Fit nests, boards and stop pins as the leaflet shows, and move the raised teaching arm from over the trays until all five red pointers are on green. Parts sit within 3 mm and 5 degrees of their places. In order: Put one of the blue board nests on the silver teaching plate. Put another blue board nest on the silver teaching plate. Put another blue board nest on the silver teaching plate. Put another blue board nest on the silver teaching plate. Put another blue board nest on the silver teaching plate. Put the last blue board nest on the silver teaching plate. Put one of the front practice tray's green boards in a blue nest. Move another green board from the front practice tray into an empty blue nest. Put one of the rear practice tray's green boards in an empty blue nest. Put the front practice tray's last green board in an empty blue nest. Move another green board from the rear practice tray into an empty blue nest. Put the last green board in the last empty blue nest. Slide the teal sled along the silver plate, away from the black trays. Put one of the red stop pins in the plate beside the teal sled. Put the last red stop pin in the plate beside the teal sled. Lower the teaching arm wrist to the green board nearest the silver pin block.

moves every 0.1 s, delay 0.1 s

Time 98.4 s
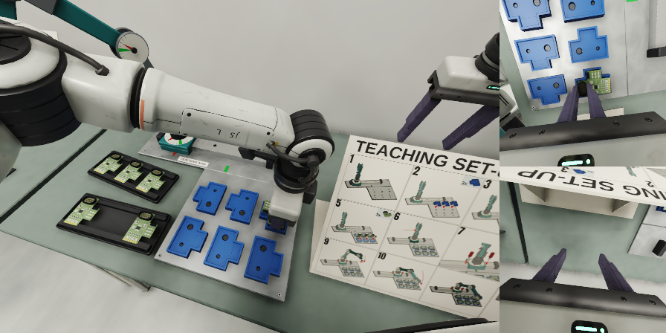C549 R594583333506598519404500529078e632530259 L517620306495600507530495595020e449528292 E493549

L500502501500499501500
L501504501500498500500
L501505501500498500500
L500504501
L500503500
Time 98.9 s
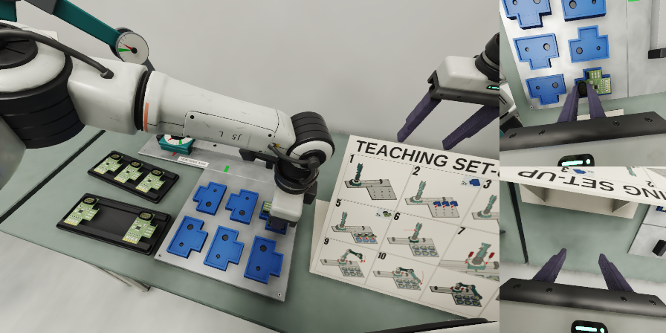C549 R594583333506598519404500529078e632530259 L517621307495600507528495596020e450529292 E493549

L500502499
L501501498
L501501498
L501501498498500498500
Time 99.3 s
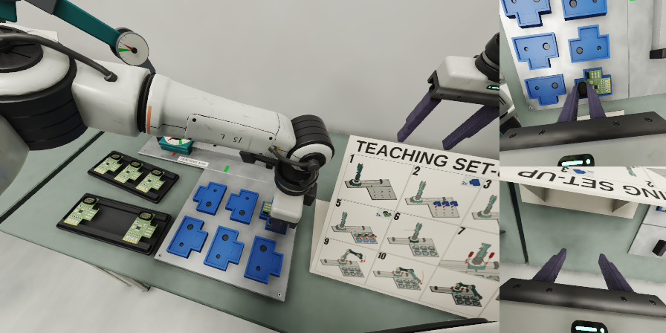C549 R594583333506598519404500529078e632530259 L517622306495600507528495596020e451529292 E493549

L500501499497500497500
L500502501496500496500
L500502501496500497500
hold
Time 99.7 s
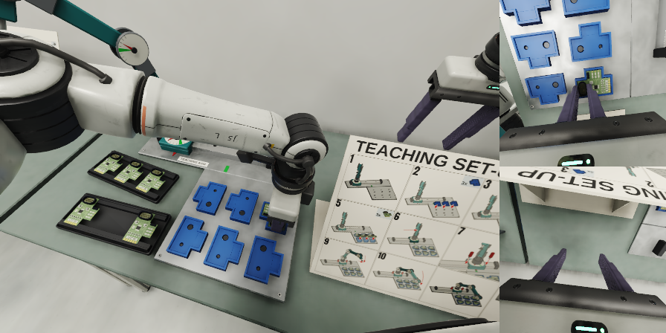C549 R594583333506598519404500529078e632530259 L517622306499600502527498596020e448531292 E493549

L500501501499500500500
hold
hold
L499501500500500500500
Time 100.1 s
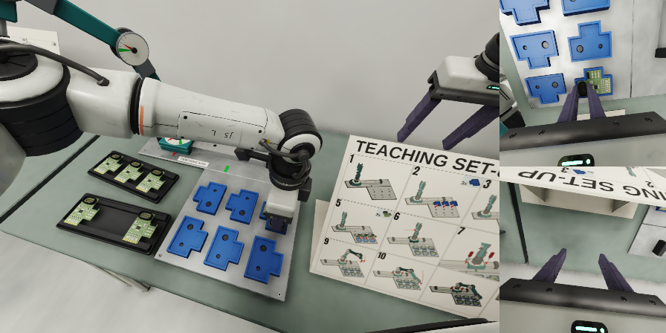C549 R594583333506598519404500529078e632530259 L517623306500600500528500596020e447532293 E493549

hold
hold
L500501500500500500510
L500501500500500500507
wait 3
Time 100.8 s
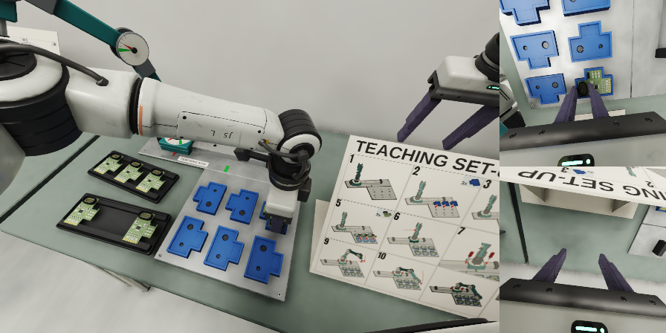C549 R594583333506598519404500529078e632530259 L517623306500600500528500596027e447532293 E493549

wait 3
L500497500
L499492500
L497486501
L491483501500500500509
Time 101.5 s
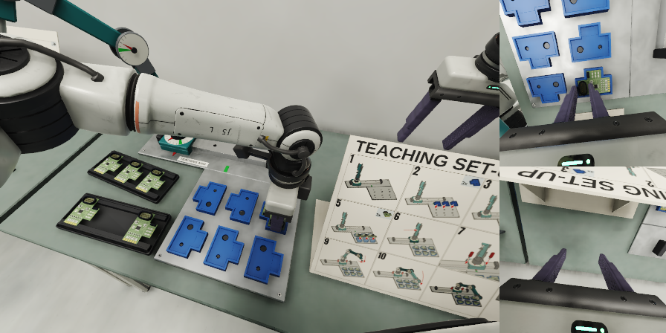C549 R594583333506598519404500529078e632530259 L517620306500600500527500596027e447531292 E493549

L478486502
L466492503
L457498503
L451502503
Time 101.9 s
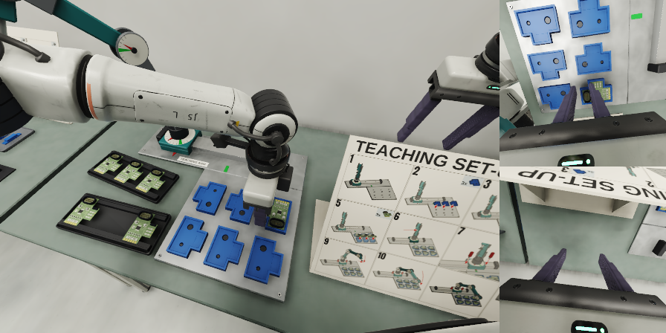C549 R594583333506598519404500529078e632530259 L506615307500600501528499596036e437526292 E493549

L448503504
L448502504
L449502504
L449503504
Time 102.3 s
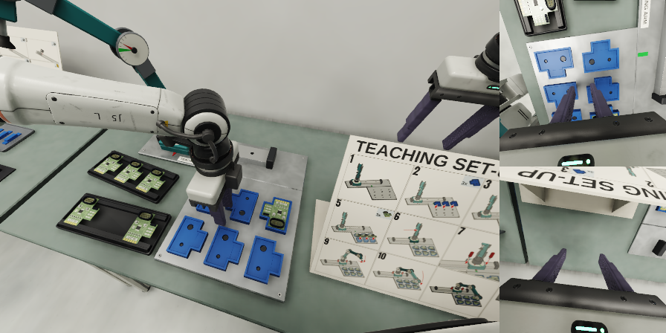C549 R594583333506598519404500529078e632530259 L483616309501600501528499596036e417525288 E493549

L449502504
L449502504
L449502503
L449503503e469499476
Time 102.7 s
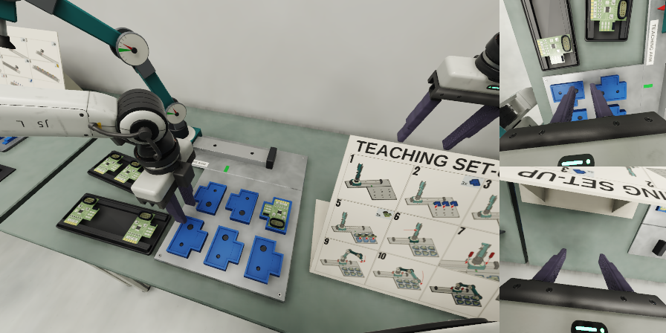C549 R594583333506598519404500529078e632530259 L461617311501600501528499596036e399526279 E493549

L451503504
L455502504
L465501502
L478501502500499501500
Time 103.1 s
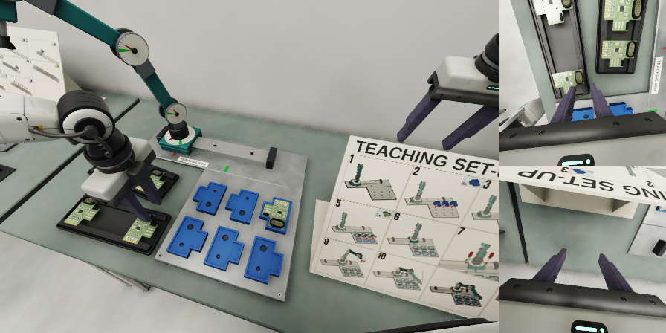C549 R594583333506598519404500529078e632530259 L439618313501600500528500596036e384527267 E493549

L490500501
L497500500
L500500500500500500500
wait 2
L500502500
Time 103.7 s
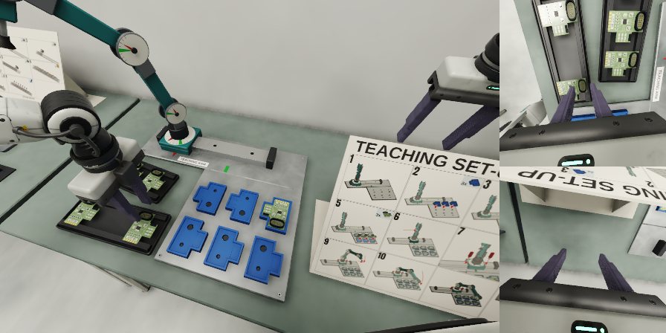C549 R594583333506598519404500529078e632530259 L436619313500600500527500596036e383527266 E493549

L500504500
L500507500
L500509500
L500510500
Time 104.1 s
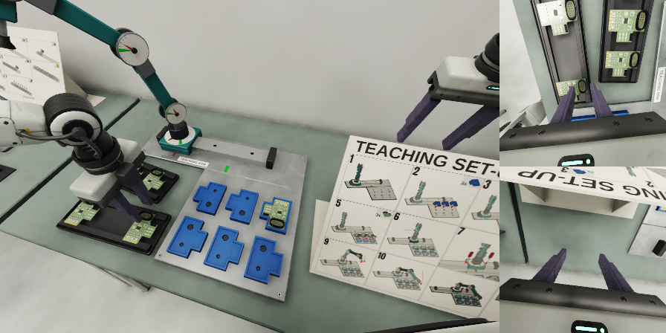C549 R594583333506598519404500529078e632530259 L436620313500600500527500596036e383528266 E493549

L500510500
L500507500
L500504500
L500502500
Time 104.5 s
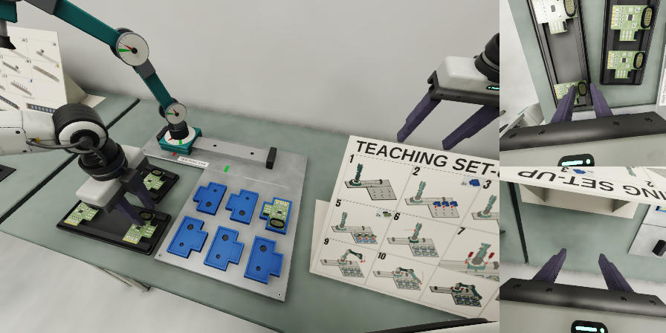C549 R594583333506598519404500529078e632530259 L436624313500600500527500596036e383530267 E493549

L500502500500500500464
hold
hold
hold
hold
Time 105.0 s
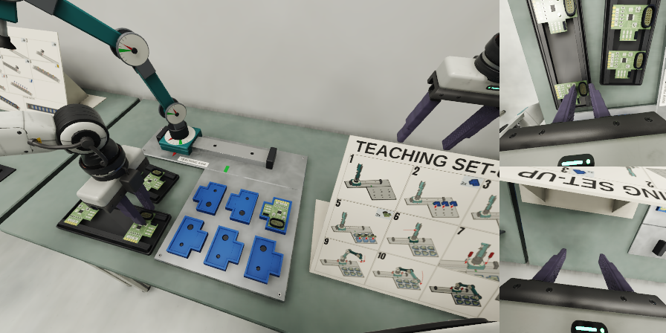C549 R594583333506598519404500529078e632530259 L436624313500600500527500596022e383530267 E493549

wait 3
L500498500
L500495500
L502489500500503500500
L505485500500507500500
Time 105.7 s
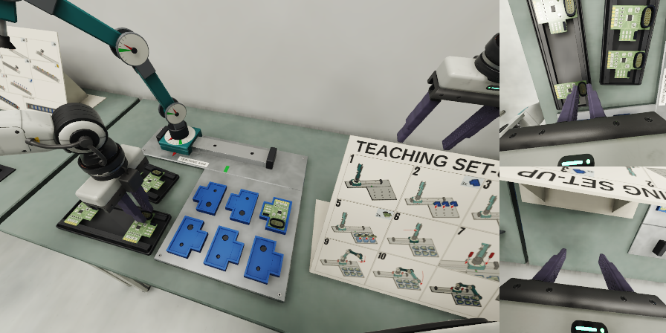C549 R594583333506598519404500529078e632530259 L436623313500600500527500596020e383530266 E493549

L510486500500515500500
L515490500500523501500
L518493501501529501500e511493510
L520495500501532501500
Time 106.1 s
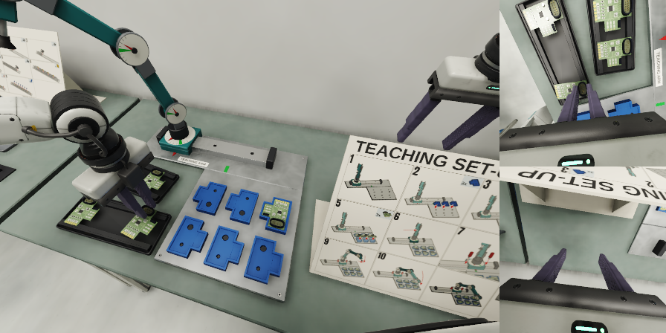C549 R594583333506598519404500529078e632530259 L440618313500600501547500588020e385527268 E493549

L521497500500533501500
L522499500500533501500
L522500500500532500500
L522500500500532500500
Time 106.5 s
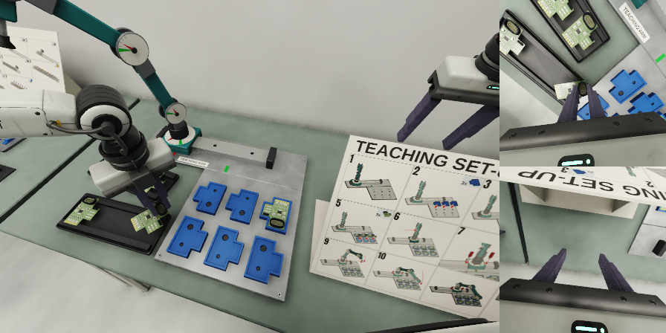C549 R594583333506598519404500529078e632530259 L451616313498600502587501550020e392526274 E493549

L521500501500533501500
L521500501501533501500e517498512
L522500500501533501500
L522500500500533501500
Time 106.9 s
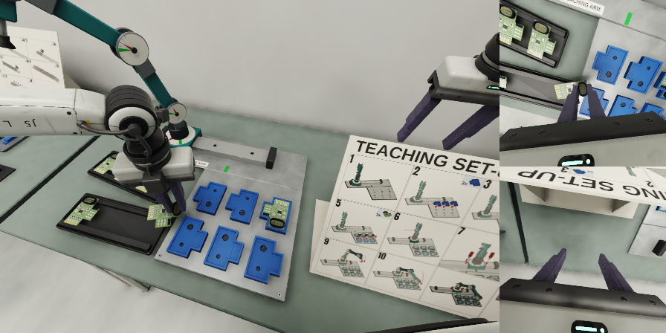C549 R594583333506598519404500529078e632530259 L460616313498600503600502502020e399526279 E493549

L521500500499532501500
L521500500500532501500
L522500500500533501500
L522500501500533502500
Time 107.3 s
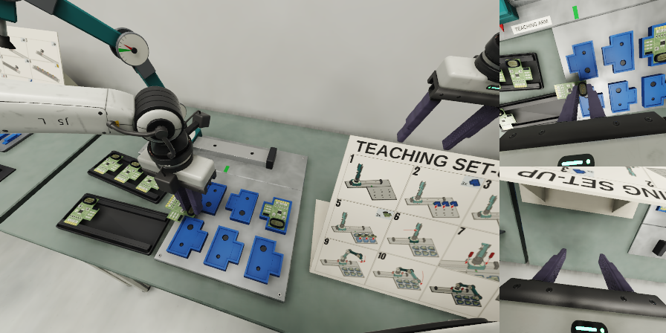C549 R594583333506598519404500529078e632530259 L468616313497600504591504459020e404527283 E493549

L522500501500533502500
L522500500500533502500e519497508
L521499500500533502500
L521499500499533502500
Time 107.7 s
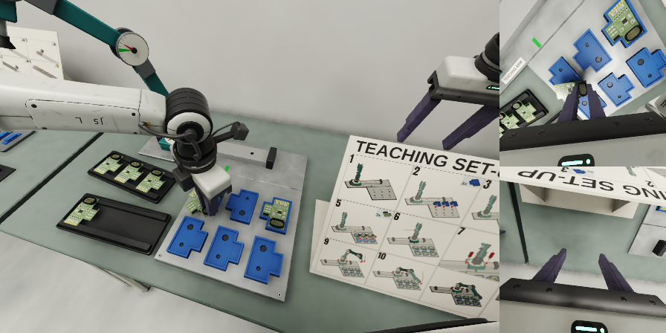C549 R594583333506598519404500529078e632530259 L478617313496600505560506420020e413527287 E493549

L521501500499532502500
L522502501499532502500
L522502501500532502500
L520503500500531502500
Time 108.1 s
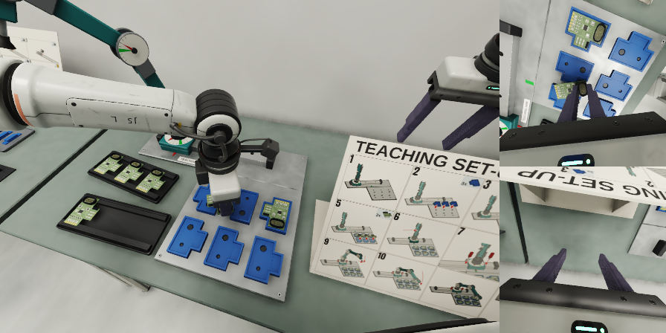C549 R594583333506598519404500529078e632530259 L488617313495600506514506401020e421528290 E493549

L516505500499526502500
L512506500499520501500
L507506500500512501500
L503505500
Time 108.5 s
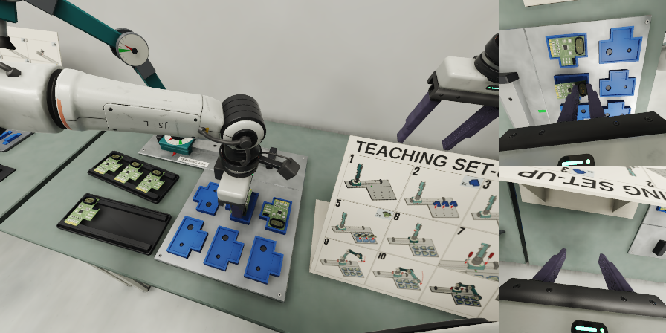C549 R594583333506598519404500529078e632530259 L495619313495600506474505403020e428530292 E493549

hold
hold
hold
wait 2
L500502500
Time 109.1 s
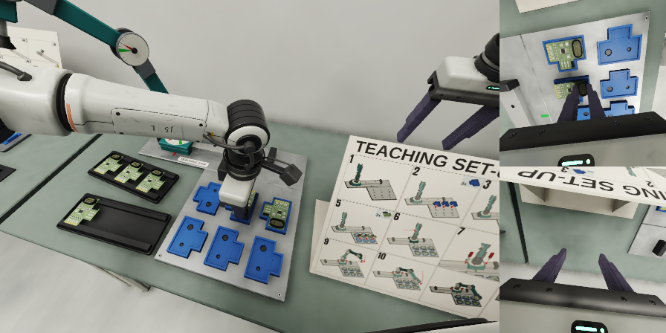C549 R594583333506598519404500529078e632530259 L496620313495600507471505404020e429531292 E493549

L500503500
L500504500
L500504500
L500503500500501500500
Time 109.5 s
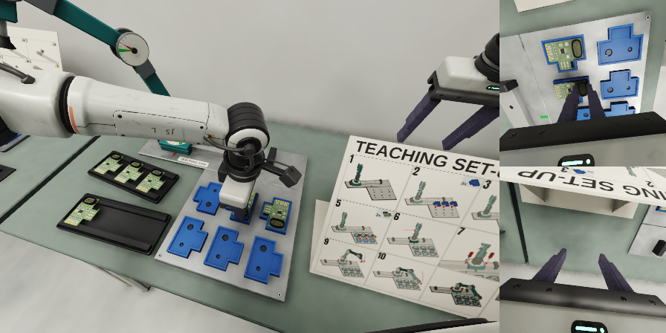C549 R594583333506598519404500529078e632530259 L496621313495600507471505404020e429532292 E493549

L500502500
L501501499
L502501498
L501501498498500498500
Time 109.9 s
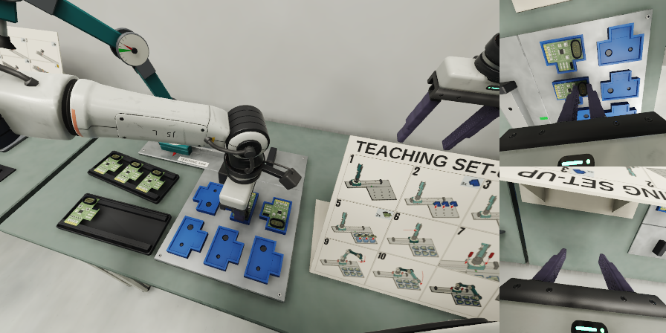C549 R594583333506598519404500529078e632530259 L496622313495600507470505405020e430532292 E493549

L500501499496500497500
L500501500496500496500
L500502500496500497500
L500501501
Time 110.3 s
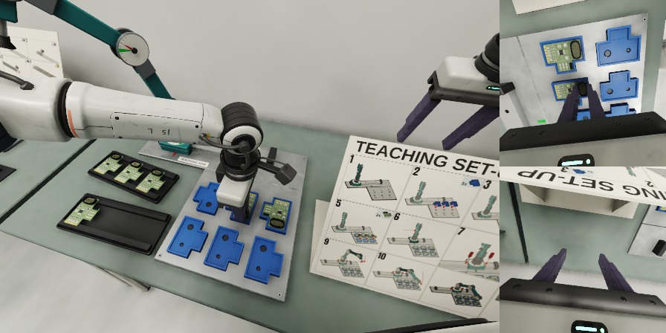C549 R594583333506598519404500529078e632530259 L496623313499600502471502404020e428534292 E493549

L500501501
L500501500500500500500
hold
hold
L500501500500500500510
L500501500500500500508
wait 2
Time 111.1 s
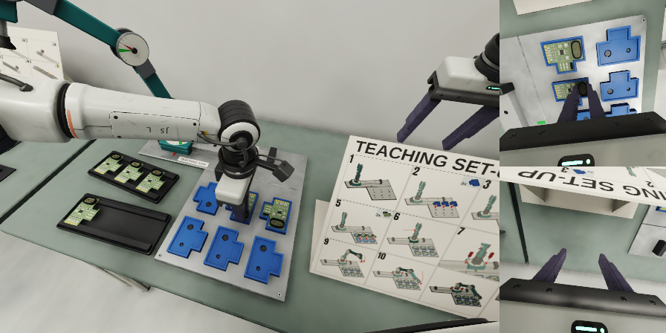C549 R594583333506598519404500529078e632530259 L496623313500600501471501404020e427535292 E493549

hold
hold
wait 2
L499497501
L499492501
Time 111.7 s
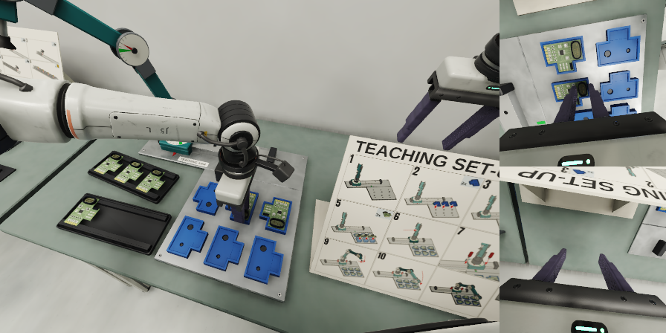C549 R594583333506598519404500529078e632530259 L496623313500600501471501404028e427534292 E493549

L497485502
L492483504500501500508
L480487511
L469493517500501500500
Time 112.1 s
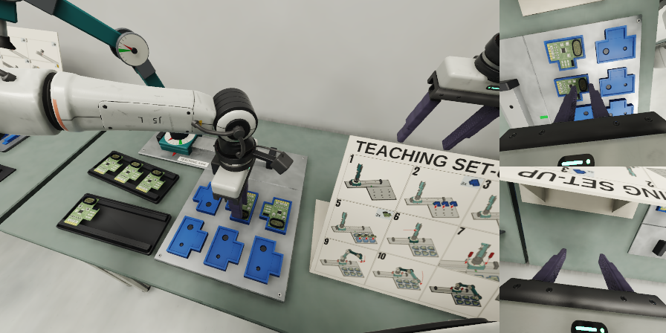C549 R594583333506598519404500529078e632530259 L494617314500600501470501405028e425532291 E493549

L461498522500502500500
L456502525500503500500
L454503526499503500500e475500490
L454503525500503500500
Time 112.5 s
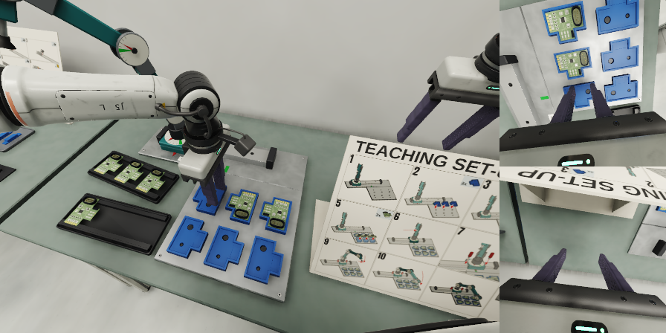C549 R594583333506598519404500529078e632530259 L478616323500600501467501406036e413532288 E493549

L454502525
L454503525500502501500
L454503526500503501500
L455503526500503500500
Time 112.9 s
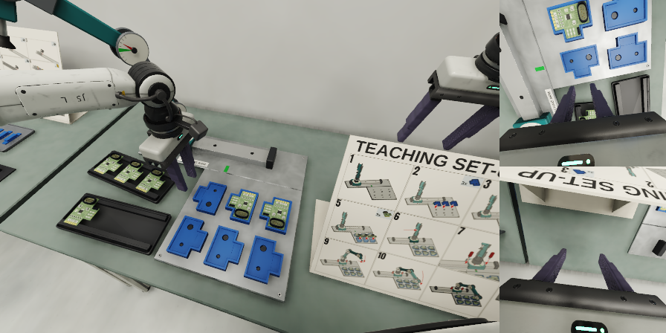C549 R594583333506598519404500529078e632530259 L458617334501600500464500407036e404533284 E493549

L456502524500502500500
L459502522501502501500
L470502517501502501500
L481501511
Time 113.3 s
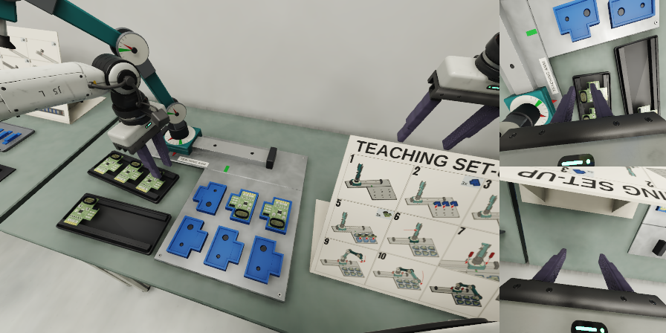C549 R594583333506598519404500529078e632530259 L439618345501600500460500408036e401536282 E493549

L491500505
L497500502
hold
hold
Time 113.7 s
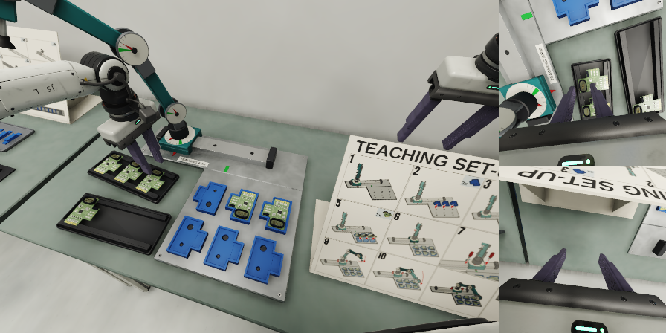C549 R594583333506598519404500529078e632530259 L434618348500600500459500409036e400536282 E493549

hold
L500502500
L500504500
L500507499
L500509499
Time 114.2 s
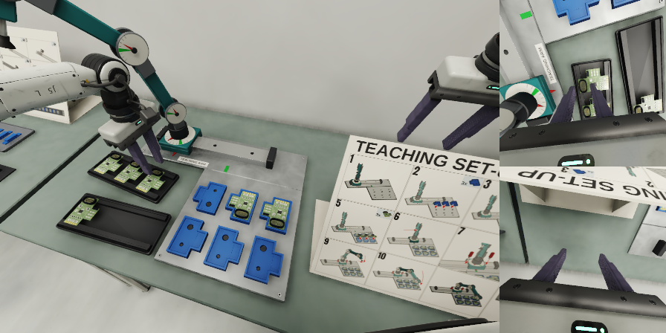C549 R594583333506598519404500529078e632530259 L434619348500600500459500409036e400537282 E493549

L499510500
L499510500
L500508500
L500504500
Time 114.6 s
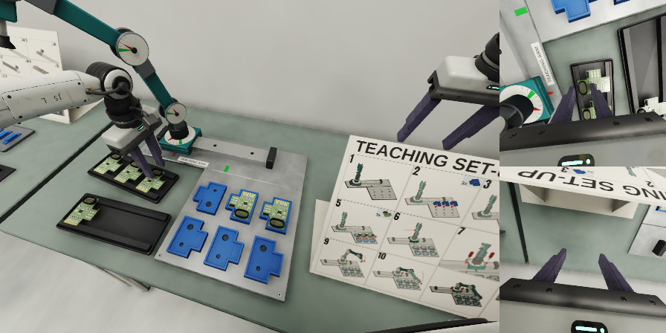C549 R594583333506598519404500529078e632530259 L433623348500600500459500409036e401539282 E493549

L500502500
L500502500500500500464
hold
hold
hold
